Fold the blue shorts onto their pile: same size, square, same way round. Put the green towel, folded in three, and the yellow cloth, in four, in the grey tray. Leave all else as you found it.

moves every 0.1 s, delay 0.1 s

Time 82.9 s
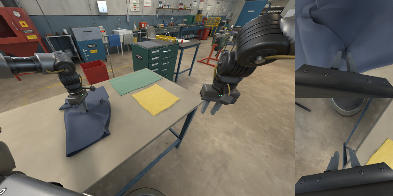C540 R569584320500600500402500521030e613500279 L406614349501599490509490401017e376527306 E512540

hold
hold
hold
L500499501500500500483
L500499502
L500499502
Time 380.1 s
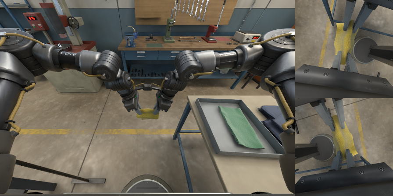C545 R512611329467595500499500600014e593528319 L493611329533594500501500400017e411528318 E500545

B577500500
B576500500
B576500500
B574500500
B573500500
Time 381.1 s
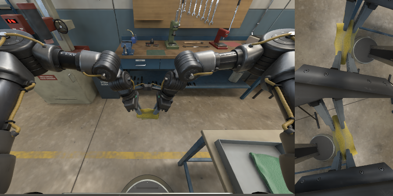C545 R512611329467595500499500600014e593528319 L493611329533594500501500400017e411528318 E500545

B562500500
B558500500
B555500500
B552500500
B549500500
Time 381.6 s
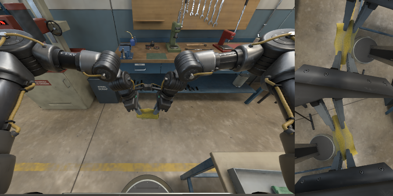C545 R512611329467595500499500600014e593528319 L493611329533594500501500400017e411528318 E500545

B545500500
B542500500
B538500500
B534500500
B530500501
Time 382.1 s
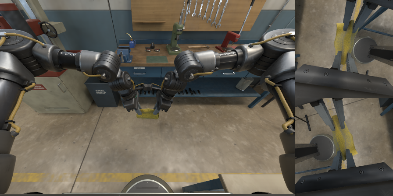C545 R512611329467595500499500600014e593528319 L493611329533594500501500400017e411528317 E500545

B526500501
B521500500
B517500500
B513500500
B509500500
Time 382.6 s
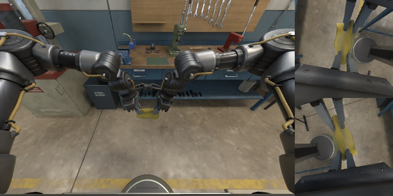C545 R512611329467595500499500600014e593528319 L493611329533594500501500400017e411528318 E500545

hold
B501500498
B500500493
B500500486
B500500479
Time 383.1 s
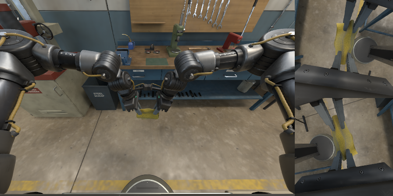C545 R512611329468595500499500600014e593528320 L493611329533594500501500400017e411528318 E500545

B500500473
L501500500 B500500467
B500500461
B500500454
R501500500500501500500 B500500448
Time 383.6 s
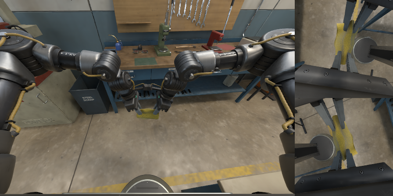C545 R512611329468595500499500600014e593528319 L493611329533594500501500400017e412528318 E500545

R502500500 L501500500500501500500 B500500444
B500500438
L501499500 B500500433
B500500429
B500500426
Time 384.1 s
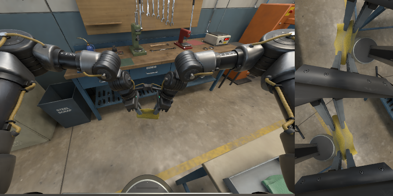C545 R512611329468595500499500600014e594528319 L493611329533594500501500400017e412528318 E500545

B500500423
B500500420
L500500499500500500505 B500500417
L501500499 B500500416
B500500415
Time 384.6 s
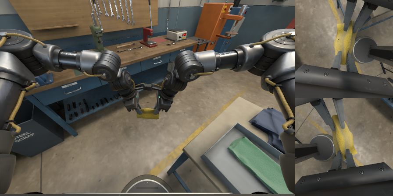C545 R512611329467595500499500600014e593528319 L493611329533594500501500400016e412528318 E500545

B500500413
B500500413
B500500412
B500500413
L500499499501501500500 B500500415
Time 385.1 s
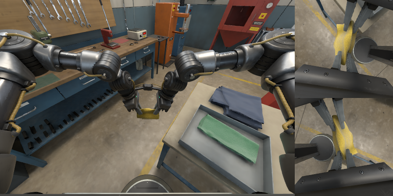C545 R512611329468595500499500600014e594528319 L493611329533594500501500400016e412528318 E500545

B500500418
B500500421
B500500422
B500500426
L500500500 B500500431
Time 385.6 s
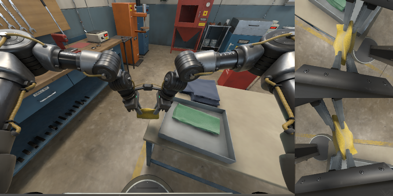C545 R512611329467595500499500600014e593528319 L493611329533594500500500400016e412528318 E500545

B500500435
B500500439
R500500500500500500505 B500500445
R500500500 L500500499500500500500 B500500451
B500500456
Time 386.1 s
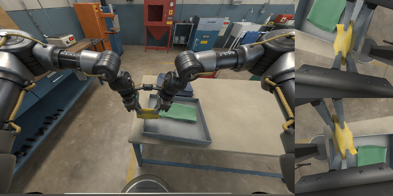C545 R512611329467595500499500600014e593528319 L493611329533594500500500400015e411528318 E500545

L499500500 B500500461
L499499500 B500500468
B500500475
R499499500 B500500482
L498500500 B500500488
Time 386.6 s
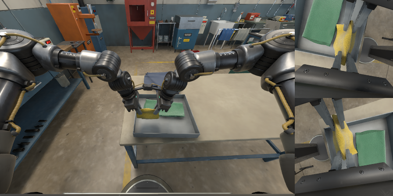C545 R512611329467595500499500600013e593528319 L493611329533594500501500400015e411528318 E500545

R498500500
hold
hold
hold
hold
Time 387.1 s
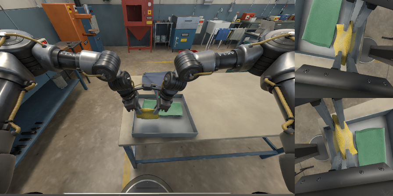C545 R512611329467595500499500600013e593528319 L493611329533594500501500400015e411528318 E500545

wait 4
R500500500 L500500500
R500503502 L500503502
R501506505 L500506505
R501511508 L501511508
R501514511 L501514510
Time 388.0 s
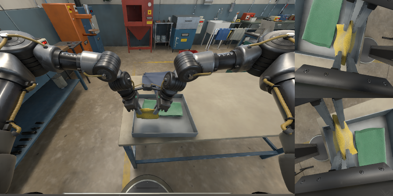C545 R512613331467595500499500600013e593530320 L493613331533594500500500400015e412530319 E500545

R501515512 L501515511
R502515512 L501515512
R502515511 L501515512
R502515511 L501515511
R501516510500501500500 L501516510
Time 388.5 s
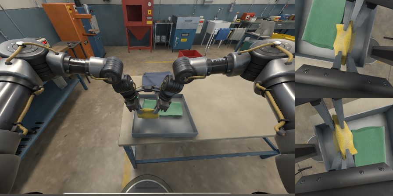C545 R513620336467595500499500600013e592536322 L493620336533594500500500400015e414536320 E500545

R501517508 L501517507
R501518505 L500518505
R500518502 L500518501
R500516496 L500516497
R500514492 L500515492e501506501
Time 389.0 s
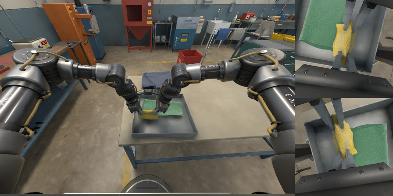C545 R513629339467595500499500600013e591542323 L493629339533594500500500400015e415543322 E500545

R501512487e500505500 L500512487e501505501
R500511484 L500511484
R500510483 L500510483
R500509483 L499509483
R500508482 L500507482
